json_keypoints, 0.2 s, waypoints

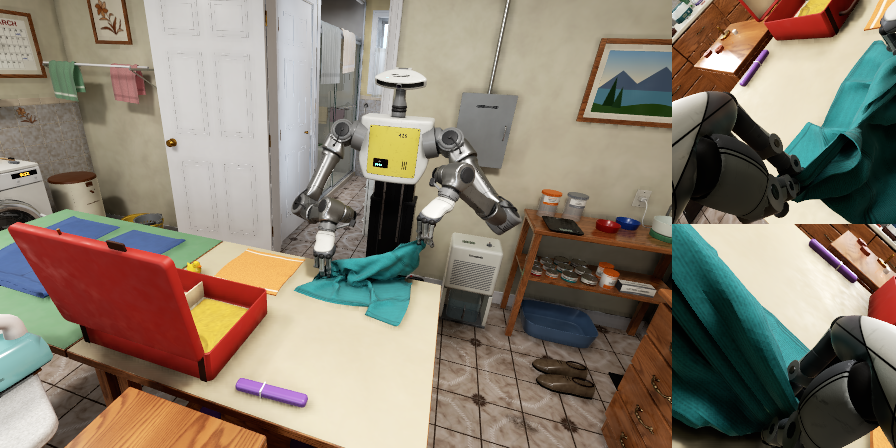R 645 -111 843, 3 0 -100, 99 12 3, 0, tips 16 36 135, 26 52 135, 6 50 134, -11 47 60. L 608 205 1015, 0 0 -100, -86 51 0, 0, tips 19 -54 131, 30 -61 137, 5 -42 130, -11 -51 131. Base. Camera 1653 225 1497, -88 -27 -40, -31 95 4
{"right": {"points": [641.1, -111.2, 962.5, 635.3, -112.2, 842.2, 655.1, -109.7, 842.9], "thumb": [16.0, 35.9, 135.1], "index": [26.0, 52.4, 135.1], "middle": [6.3, 50.0, 134.4], "ring": [-10.8, 47.0, 60.1]}, "left": {"points": [608.4, 204.3, 1134.9, 599.8, 209.7, 1014.9, 617.0, 199.6, 1014.8], "thumb": [19.4, -54.0, 131.2], "index": [29.5, -60.6, 137.5], "middle": [5.2, -41.8, 130.1], "ring": [-11.5, -51.3, 131.4]}, "base": [0.0, 0.0, 0.000]}

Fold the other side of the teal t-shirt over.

{"right": {"points": [641.0, -109.8, 964.0, 635.6, -110.5, 843.7, 655.4, -108.0, 844.5], "thumb": [21.5, 75.2, 116.9], "index": [19.9, 36.5, 127.2], "middle": [4.6, 34.9, 124.4]}, "left": {"points": [607.8, 207.1, 1137.0, 599.2, 212.7, 1017.0, 616.7, 202.3, 1017.0], "thumb": [21.3, -77.6, 117.4], "index": [19.4, -32.0, 124.9], "middle": [5.7, -41.3, 129.2], "ring": [-11.4, -52.2, 131.5]}, "base": [-0.1, 0.0, 0.000]}
